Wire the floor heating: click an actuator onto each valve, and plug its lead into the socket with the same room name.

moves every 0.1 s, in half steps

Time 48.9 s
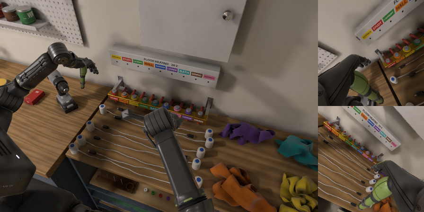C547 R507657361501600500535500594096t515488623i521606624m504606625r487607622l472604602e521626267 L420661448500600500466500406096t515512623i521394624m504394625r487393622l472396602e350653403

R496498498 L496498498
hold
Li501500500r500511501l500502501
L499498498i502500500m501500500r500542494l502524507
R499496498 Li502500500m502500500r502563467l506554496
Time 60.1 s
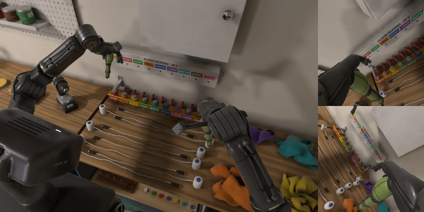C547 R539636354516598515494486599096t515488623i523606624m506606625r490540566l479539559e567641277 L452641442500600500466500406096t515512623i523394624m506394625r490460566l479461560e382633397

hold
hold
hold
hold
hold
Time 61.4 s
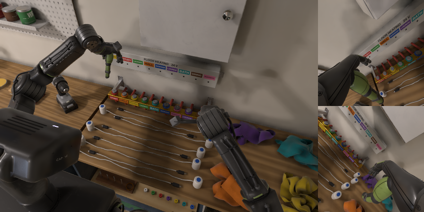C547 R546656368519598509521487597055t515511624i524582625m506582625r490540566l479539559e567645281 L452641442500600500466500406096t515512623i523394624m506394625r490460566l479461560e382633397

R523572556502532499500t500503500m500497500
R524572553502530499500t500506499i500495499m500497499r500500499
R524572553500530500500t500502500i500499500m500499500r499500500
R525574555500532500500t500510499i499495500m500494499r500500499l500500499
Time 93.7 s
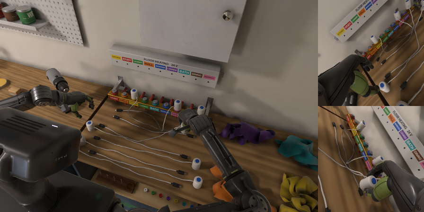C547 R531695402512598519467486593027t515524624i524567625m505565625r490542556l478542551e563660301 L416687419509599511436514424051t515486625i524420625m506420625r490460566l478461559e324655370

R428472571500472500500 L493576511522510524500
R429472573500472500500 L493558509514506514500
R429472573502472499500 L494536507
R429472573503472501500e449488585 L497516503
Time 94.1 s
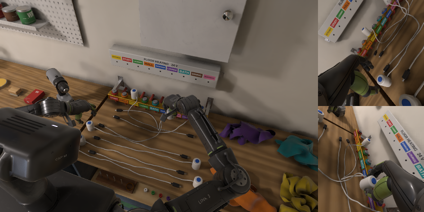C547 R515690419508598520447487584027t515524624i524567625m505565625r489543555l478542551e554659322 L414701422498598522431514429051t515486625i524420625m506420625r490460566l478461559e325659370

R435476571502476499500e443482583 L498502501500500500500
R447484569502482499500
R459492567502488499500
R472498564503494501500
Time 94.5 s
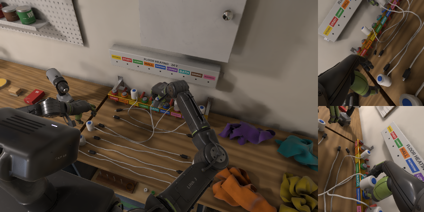C547 R503687435505598521436486575027t515524624i524567625m505565625r489543555l478542551e542656338 L414701423498598522431514429051t515486625i524420625m506420625r490460566l478461559e325660370

R481504558
R490504542
R495502526
R500500511 L502498495
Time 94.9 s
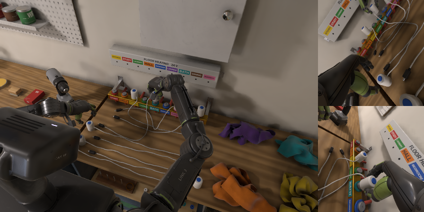C547 R500688445504598522435486575027t515524624i524567625m505565625r489543555l478542551e532656346 L414701423498598522431514429051t515486625i524420625m506420625r490460566l478461559e325660370

hold
hold
hold
hold
Rt502531490
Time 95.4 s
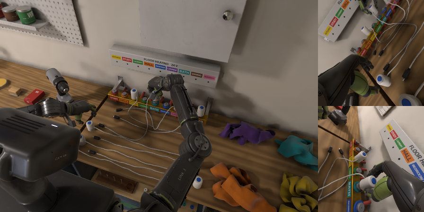C547 R500688446504597522435486575027t515524624i524567625m505565625r489543555l478542551e531656346 L414701422498598522431514429051t515486625i524420625m506420625r490460566l478461559e325660370

hold
R502498495
hold
hold
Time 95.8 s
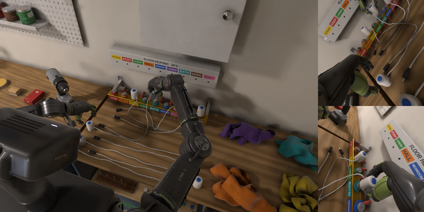C547 R500688446504597522435486575027t514524624i524566625m505565625r489543555l478542551e532656346 L414701422498598522431514429051t515486625i524420625m506420625r490460566l478461559e325660370

hold
R501504497498500501500
R501512497496500501500
R501520497497500503500
R502524499497500503500
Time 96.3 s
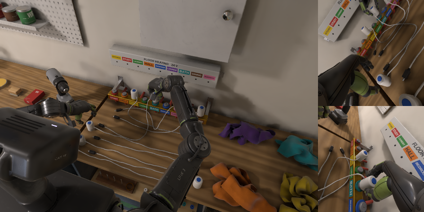C547 R500690446503598520435486575027t514524624i524566625m505565625r489543555l478542551e531657346 L414701422498598522431514429051t515486625i524420625m506420625r490460566l478461559e325660370

R501526497
R499526498
R500530496
R503538497
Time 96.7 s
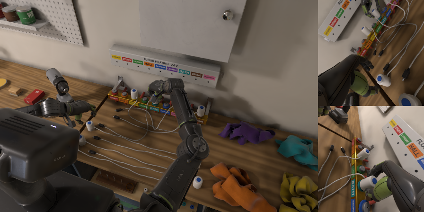C547 R500694446502598520435485575027t512524624i524566625m505566625r489543555l478542551e530659347 L414701422498597522431514429051t515486625i524420625m506420625r490460566l478461559e325660370

R504540499t506530490m501486495
R504542499496500500500t506530490m500485494
hold
hold
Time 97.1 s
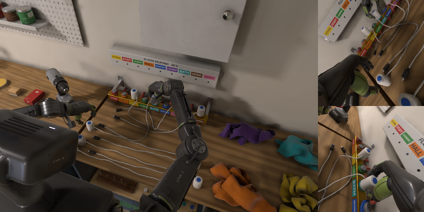C547 R500696446502598521435485575027t512524624i524566625m505566625r489543555l478542551e529660347 L414701422498598522431514429051t515486625i524420625m506420625r490460566l478461559e326660370

R504526499
R505514496
R505506496
R503498497
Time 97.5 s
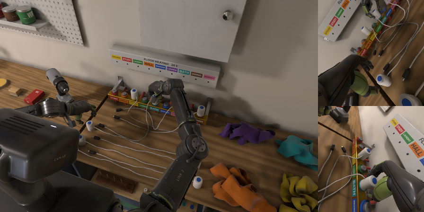C547 R500695446502598519435487575027t512524624i524566625m505566625r489543555l478542551e530659347 L414701423498598522431514429051t515486625i524420625m506420625r490460566l478461559e326660370

R503496497
hold
hold
hold
Rt504523494i498488497m500489496 L499506496
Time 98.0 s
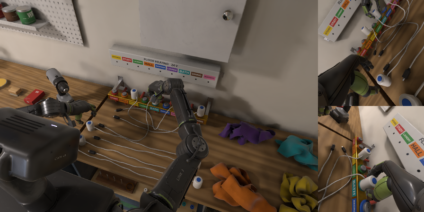C547 R500695446502598519435487575027t512524624i524566625m505566625r489543555l478542551e530659347 L414701423498598522431514429051t515486625i524420625m506420625r490460566l478461559e325660370

Rt501508499i499496499m500496499 L499516496
Rt500499500i500501500m500501500 L501530497
Rt500497500i500503500m500503500 L501540497501502502500
Rt500495500i500505500m500504500 L501542497
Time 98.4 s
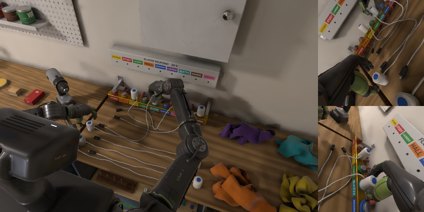C547 R500695446502598519435487575031t512522624i525569626m505569626r489543555l478542551e530659347 L413708422497598522430514430051t515486625i524420625m506420625r490460566l478461559e325662370

Rt501488499i499513499m500513499r500498504l501498503 L503536497t500495500i500505500m500505500
Rt502492500m501511500l500499503 L503526497
Ri499507500m501507500r500498507l501498505 L501514497t500495500i500505500m500505500
Rt502500501i500501500r500500504 L499504498t500495500i500505500m500505500
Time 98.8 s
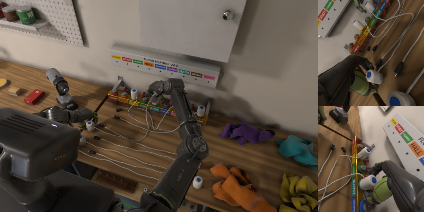C547 R500695446502598519435487575053t514513624i524581625m506580625r490541560l478540555e530659347 L414714423497597522430514430042t515482625i524425625m506425625r490460566l478461559e326664369

Ri500499500r500500502l500500502 Lt500495500i500505500m500505500
Rr500500502l500500502 L501498497t500495500i500505500m500505500
Lt500495500i500505500m500505500
Rr500500502 Lt500499499i501500500m500505500
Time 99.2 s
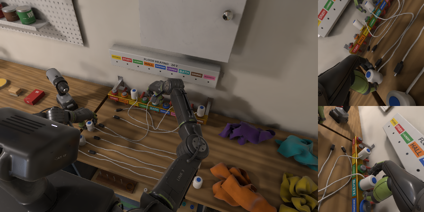C547 R500695446502598519435487575052t515513625i524580625m506580625r490541564l478540558e530659347 L414714423497597522430514430032t515477625i524430626m506431625r490460566l478461559e326664369

Rr500500502l501500501 Li500499500m500505500
Rl501500501 Lt501493498i499503499m500502499
Lt502481496i499509498m500506497r500500497l501500499
Rl500500501 Lt502479495i499510498m500506497l501499497
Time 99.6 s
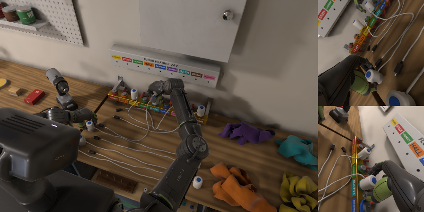C547 R500695446502598519435487575052t515513625i524580625m506580625r490541565l479539559e530659347 L414714423497597522430514430029t515476624i524431625m506433625r490460566l478461559e326664369

Lt501478495i499511498m499509497r500500497
Lt501478494i498512497r500500497l501500497
Rr500499501 Lt502478494r500500497l500500498
Lt503477493i498513496m500510496r500500497l500500498
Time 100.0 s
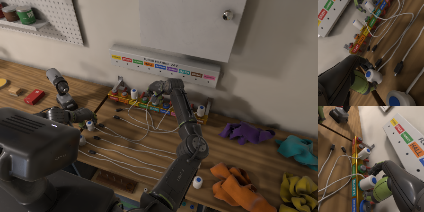C547 R500695446502598519435487575052t515513625i524580625m506580625r490541566l478539560e530659347 L414714423497597522430514430028t514475624i524431625m506433625r490460561l479460555e326664369

Lm500511496r500500497l500500498
Lt503476493l500499498
Li498513497r500499497l500499498
Lt503475492i498514497l500499498
Lt503474492
R500492496 L501488497t503473491i499515496m500512495r499499499l500499499
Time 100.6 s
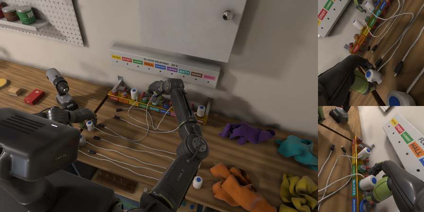C547 R500695446502598519435487575052t515513625i524580625m506580625r490540566l478539560e530659347 L414714423497597522430514430028t514475624i523431626m506434625r491459557l478459552e326664369

R500482496 L501474497e500486504
R502468493e504478500 L504452500t503472490r499499499
R501456487 L507432506500504500500i497515495r500498499
R501450470 L513428519500512500500t504469489i497517495m499514494
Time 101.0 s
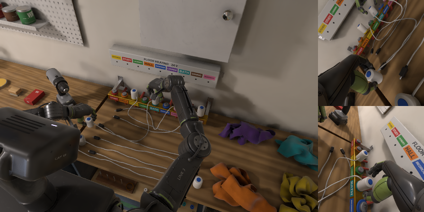C547 R500689445502598519436487575052t515513625i524580625m506580625r490540566l478539560e531656346 L414705423497597522429514431027t514474624i524431626m506434625r490458556l478458551e326660370

R499456447 L524436536500520500500t504470489
R505470428500504500500 L535446549500528500500
R515488413498510501500 L540454562500534500500m500513495
R530502408498520501500 L542460568502536499500
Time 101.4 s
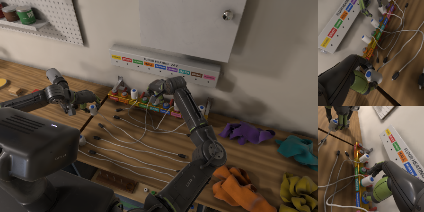C547 R501683431503598519438487578052t515513625i524580625m506580625r490540566l478539560e544655336 L421694434502598521417513446027t514474624i524431625m505434625r490457556l478458551e332659377

R544514411500528500500 L544464567502538499500
R551522413500534500500 L544464567502538499500
R554526416497538499500 L543462569502538499500
R557526417497540499500 L540466568502534499500
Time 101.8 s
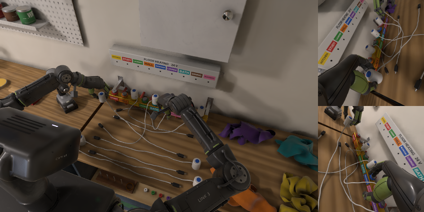C547 R512687412509598518460487590052t515513625i524580625m506580625r490540566l478539560e557657318 L431686449508598520405514472027t514474624i524431625m506434625r490457556l478458551e347658388

R557526417500540500500 L538476567503528501500
R557526417500538500500e530500420 L536488563503520501500
R555526420499538498500e526496422 L533498560
R555526420497540499500 L525502550502502499500
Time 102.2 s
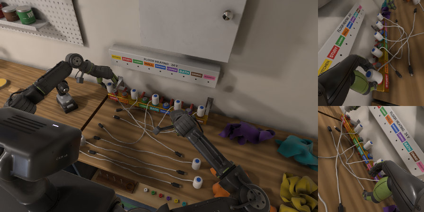C547 R525693394515598516488486598052t515513625i524580625m506580625r490540566l478539560e564658300 L439683463512598519402514487027t514474624i524431625m506434625r490457556l478458551e366656395

R554526420498538501500 L515504535
R552526421500532500500 L505502519
R551528424499524498500 L500500506
R549526431499516498500
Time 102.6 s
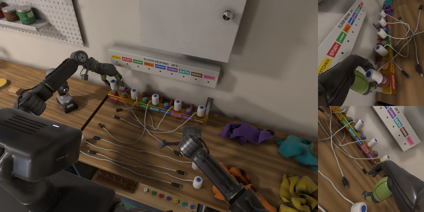C547 R537699377518598512512486598052t515513625i524580625m506580625r490540566l478539560e566657282 L442684468512597519402514488027t514474624i524431626m506434625r490457556l478458551e373655397

R543526437
R533522451
R523516466
R512508481
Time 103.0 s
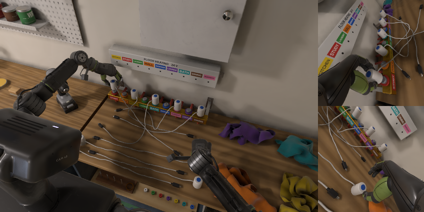C547 R545704366519598511515486598052t515513625i524580625m506580625r490540566l478539560e566653268 L442684468512597519402514488027t514474624i524431626m506434625r490457556l478458551e373655397

R504502492
hold
hold
hold
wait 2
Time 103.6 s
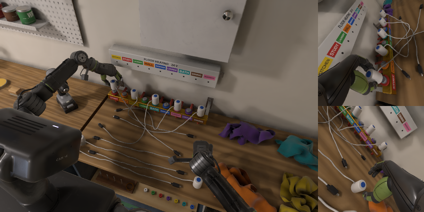C547 R545704365519598511515486598052t515513625i524580625m506580625r490540566l478539560e565653267 L442684468512597519402514487027t514474624i524431625m506434625r490457556l478458551e373655397

R496496500 L495498498
hold
R496496500
hold
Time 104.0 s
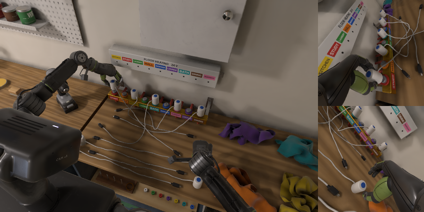C547 R545704366519598511515486598052t515513625i524580625m506580625r490540566l478539560e566653267 L442684468512597519402514487027t514474624i524431625m506434625r490457556l478458551e373655397

hold
L497502497496500501500
L497510497493500503500
L499520498493500503500i497518494
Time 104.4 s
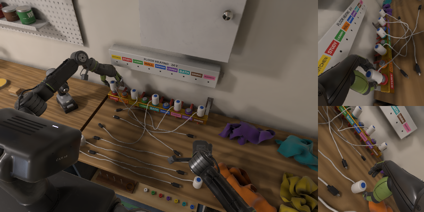C547 R545704366519598511514486598052t515513625i524580625m506580625r490540566l478539560e566653267 L441686468510598516402512487027t514474624i524431625m506434625r490457556l478458551e374655397

L501526497492500501500
L499528498494500500500
L497528499
L497528497
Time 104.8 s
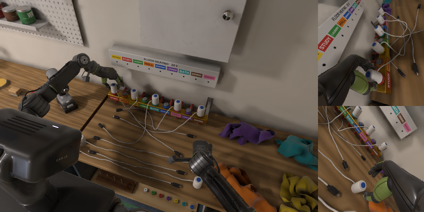C547 R545704365519598511514486598052t515513625i524580625m506580625r490540566l478539560e566653267 L442691468511599513402512487027t514475624i523431625m506434625r490457556l478458551e377657397

L497536497
L497538499
L497536499t505469489i499516496e503506501
R499500503
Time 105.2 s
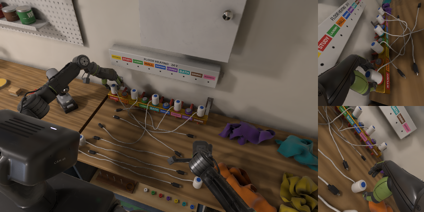C547 R545704365519598511514486598052t515513625i524580625m506580625r490540566l478539560e566653268 L442692468511598514402513486027t513475624i524432625m505434624r490457556l478458551e377657397

hold
L496526500
L497516499
L497506499
